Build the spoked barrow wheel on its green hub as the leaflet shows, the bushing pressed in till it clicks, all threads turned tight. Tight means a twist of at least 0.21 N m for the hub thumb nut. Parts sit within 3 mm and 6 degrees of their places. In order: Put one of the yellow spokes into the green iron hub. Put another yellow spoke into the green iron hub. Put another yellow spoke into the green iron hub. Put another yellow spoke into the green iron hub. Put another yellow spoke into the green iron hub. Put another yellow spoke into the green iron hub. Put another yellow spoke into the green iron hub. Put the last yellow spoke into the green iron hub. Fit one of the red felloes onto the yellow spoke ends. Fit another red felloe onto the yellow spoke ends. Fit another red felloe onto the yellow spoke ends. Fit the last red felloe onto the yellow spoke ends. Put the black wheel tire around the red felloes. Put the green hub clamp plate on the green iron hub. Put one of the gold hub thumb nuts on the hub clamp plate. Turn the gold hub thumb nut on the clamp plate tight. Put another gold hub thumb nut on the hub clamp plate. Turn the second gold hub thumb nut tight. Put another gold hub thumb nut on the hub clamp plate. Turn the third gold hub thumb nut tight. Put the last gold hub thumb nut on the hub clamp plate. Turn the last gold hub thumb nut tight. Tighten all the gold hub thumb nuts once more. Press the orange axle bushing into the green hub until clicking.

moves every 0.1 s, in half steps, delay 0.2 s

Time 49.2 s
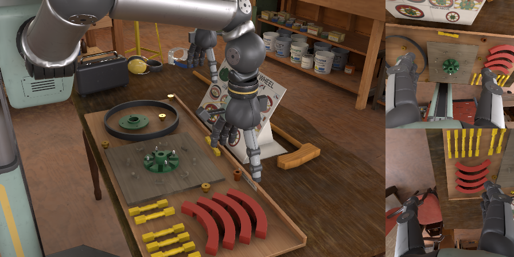C530 R527622433499600501459499591126t500425645i523574647m500574647r477574647e458529406 L510624561500600500540500408126t500576645i523426647m500426647r477426647e445534598

hold
R495496504
hold
hold
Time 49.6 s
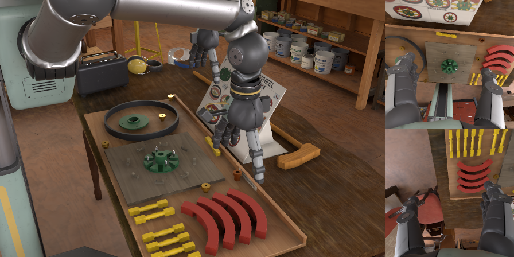C530 R527621433500600500459500591126t500425645i523574647m500574647r477574647e459529405 L510624562500600500540500408126t500576645i523426647m500426647r477426647e445534598

hold
hold
hold
hold
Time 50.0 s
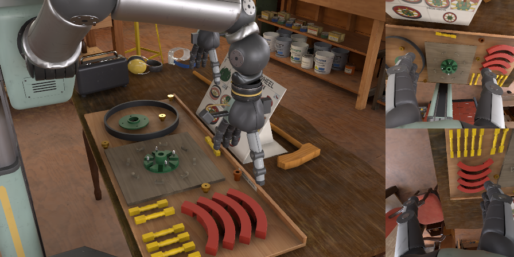C530 R527622432499600501459499591126t500425645i523574647m500574647r477574647e459530405 L511624560500600500540500408126t500576645i523426647m500426647r477426647e446534597

hold
Ri500502499r500502499
Ri500510496r500510496
Ri500517491r500517491
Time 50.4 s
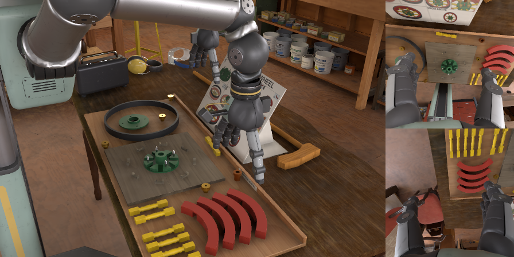C530 R527622433499600501459499591126t500425645i523574647m500574647r477574647e459530405 L511624561500600500540500408126t500576645i523426647m500426647r477426647e446534597

Ri500516491r500516491
Ri500516490r500516490
Ri500515489r500515489
hold
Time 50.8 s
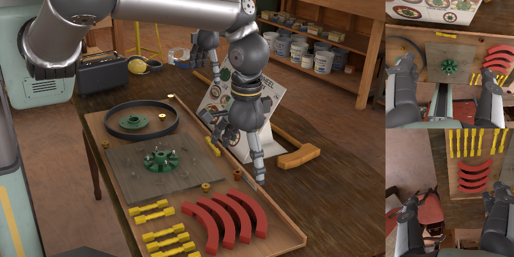C530 R527622433499600501459499591126t500425645i523591638m500574647r477591638e459530405 L511624561500600500540500408126t500576645i523426647m500426647r477426647e446534597

hold
hold
Rt500504500m500497500 L488504514t500496500i500504500m500504500r500504500
Rt500507500m500493500 L478510531498500499500t500493500i500507500m500507500r500507500
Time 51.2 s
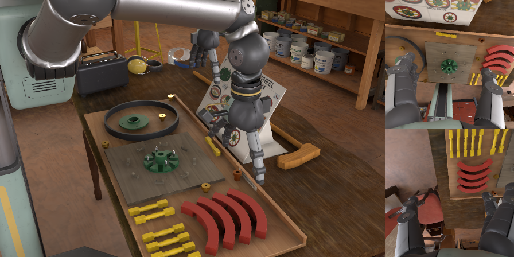C530 R527622433499600501459499591126t500424645i523602630m500574647r477602630e459530405 L511624561500600500540500408126t500576645i523426647m500426647r477426647e446534597

Rt500510500m500490500 L462516557496500499500t500490500i500510500m500510500r500510500
Rt500511500m500490500 L446524579493498500500t500489500i500510500m500510500r500510500
Rt500510500m500490500 L436530597493498500500t500490500i500510500m500510500r500510500
Rt500508500m500489500 L430534605493498500500t500492500i500511500m500511500r500511500
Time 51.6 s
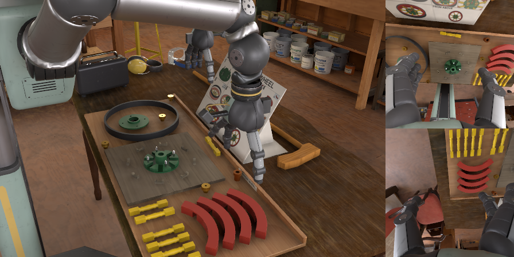C530 R527622433499600501459499591112t500434645i523602629m500564647r477602629e459530405 L504628572500600497540497408112t500566645i523436647m500436647r477436647e440534612

Rt500506499m500489499 L428536606491498499500t500494500i500511500m500511500r500511500
Rt500505499m500489499 L429534604491498499500t500494500i500511500m500511500r500511500
Rt500506500m500490500 L428534608493498500500t500494500i500511500m500511500r500511500e421522584
Rt500507500m500489500 L429534607493500500500t500493499i500511500m500511500r500511500e420522571
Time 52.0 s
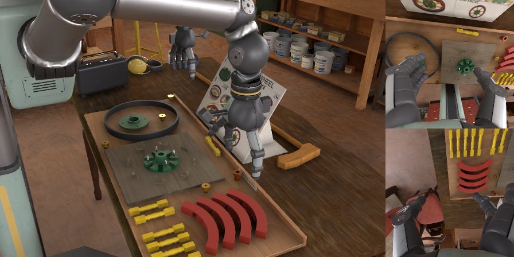C530 R527622433499600501459499591091t500442645i523602629m500551646r477602629e459530405 L489636595501600491542491409091t500558646i523449647m500449647r477449647e424539635

Rt500509500m500489500 L429536607493500500500t500492499i500504500m500504500r500504500e417534569
Rt500509500m500488500 L429536607493498500500t500491500i500505500m500505500r500505500e415550567
Rt500509499m500488500 L429536607493498500500t500490500e414556559
Rt500509499m500488500 L428536608493498500500t500498500e414558549
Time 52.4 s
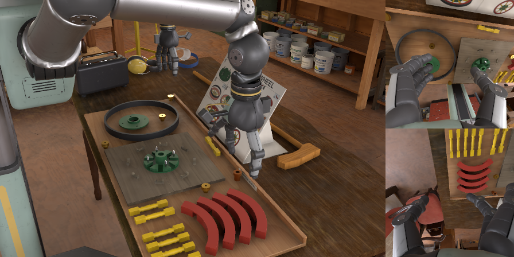C530 R527622433499600501459499591071t500450645i523602629m500538646r477602629e459530405 L474643618502599485542486410075t500550645i523457647m500457647r477457647e405547651

Rt500509500m500488500 L428536608493498500500t500485499i500510499m500510499r500510499
Rt500509500m500488500 L430534605493498500500t500500499i500501500m500501500r500501500
Rt500510500m500494500 L436532597494498501500t500498500i500499500m500499500r500499500
Rt500511500m500495500 L444528586494500501500t500501500
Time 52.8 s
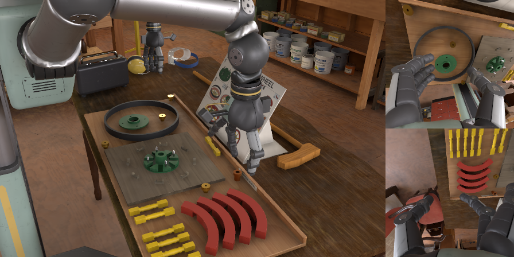C530 R527622433499600501459499591048t500459645i523602629m500525647r477602629e459530405 L458652641503598479543480412059t500541645i523464646m500464646r477464646e385557660

Rt500512500m500496500 L458522563496500499500
Rt500512500m500497500 L471516541
Rt500512500 L487508518
Rt500508498i500498502m500486495r500498502 L495504504
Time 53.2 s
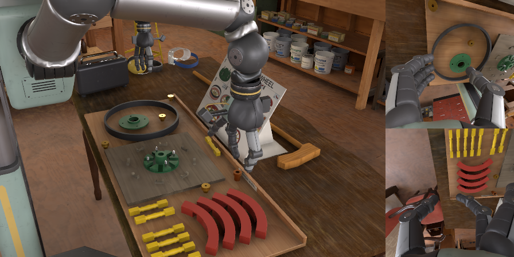C530 R527622433499600500459499591030t500471645i523602629m500519647r477602629e459530405 L449657656503597476544477413064t500542645i523461647m500461647r477461647e377562662

Rt500501500i500501500m500499500r500501500
Rt500501500m500502501
Rt500505499i500499500m500498499r500499500
Rt500515495i500496503m500481491r500496503
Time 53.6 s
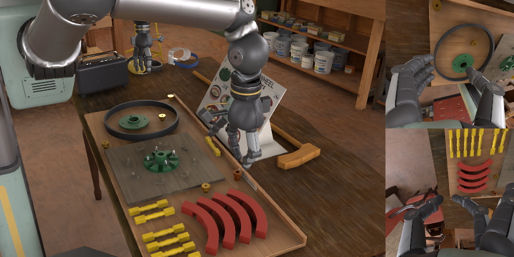C530 R527622433499600501459499591020t500477644i523603629m500515646r477603629e459530405 L449658656503597476544477413064t500542645i523461647m500461647r477461647e377562662

Rt500501501i500501499m500503501r500501499
Rt500498501i500502498m500508503r500502498
R497498498i500506495r500506495 L498496499
Rt500497501i500504496r500504496 L497496498
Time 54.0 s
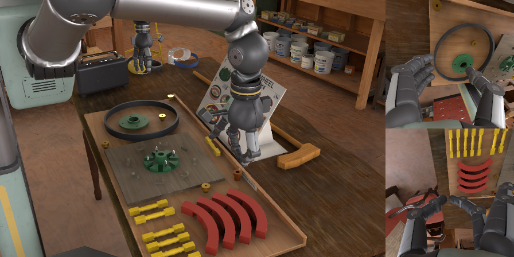C530 R527622433499600500459499591012t500483644i523598633m500512645r477598633e459530405 L449658656503597476544477413064t500542645i523461647m500461647r477461647e377562662

R496498499
Ri500502498r500502498
hold
Ri500501499r500501499
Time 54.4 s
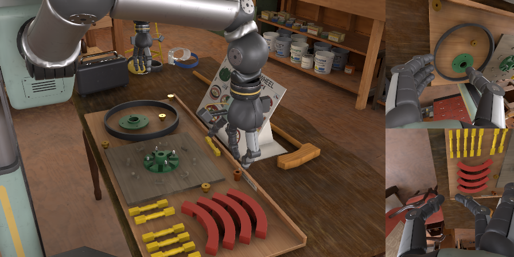C530 R527622433499600501459499591020t500480645i523602629m500518646r477602629e459530405 L448657656503597476544477413064t500542645i523461647m500461647r477461647e376562662

R497500498
R497502498
R496506495503502500500
R493512493507504500500
R491518491509504501500
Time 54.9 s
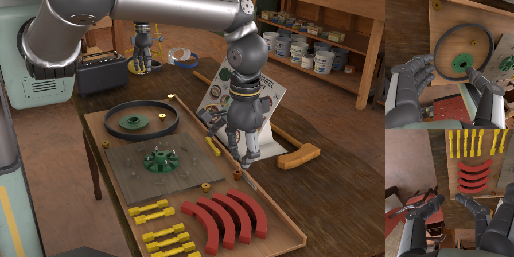C530 R527623432499600501460499591020t500480645i523602629m500518646r477602629e459530405 L448657656503597476544477413064t500542645i523461647m500461647r477461647e377562662

R490524490509504501500
R490530493512504501500
R488538496513504502500e496546470
R486546500515504503500e498556469
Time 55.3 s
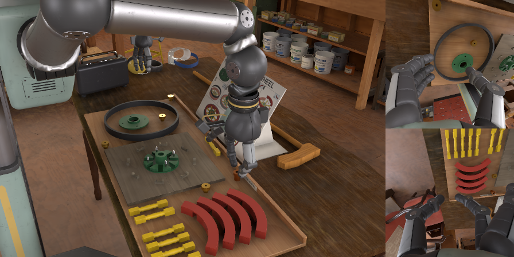C530 R525628431499600509463491592020t500480645i523602629m500518646r477602629e457536400 L448657656503597476544477413064t500542645i523461647m500461647r477461647e377562662

R485554507518504503500e496560470
R484560516518504503500e500568473
R483564527519502504500e505576476
R483568542521500505500e508580481
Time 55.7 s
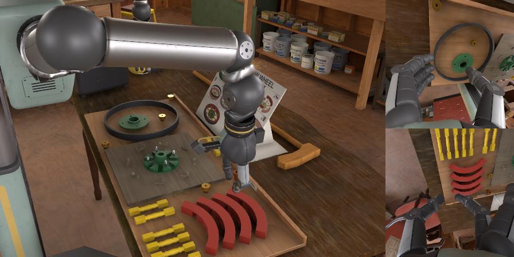C530 R522640432497598521466479592020t500480645i523602629m500518646r477602629e456549393 L448657656503597476544477413064t500542645i523461647m500461647r477461647e377562662

R484572557523496506500e513588485
R483574572523494506500e521592495
R484572589523490506500e530598506
R482568605523486506500e535598513
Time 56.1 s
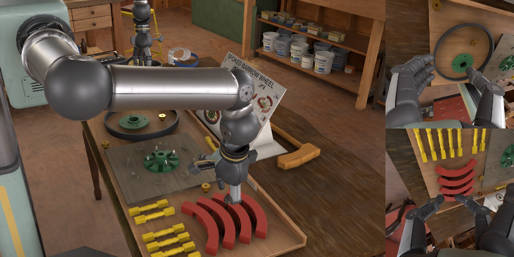C530 R519655444491593537466462586020t500480645i523602629m500518646r477602629e459567390 L448657656503597476544477413064t500542645i523461647m500461647r477461647e377562662

R483558618524484505500e543594526
R480552635522480503500e551588539
R476546645519476504500e561580553
R475532649519472501500e564568562
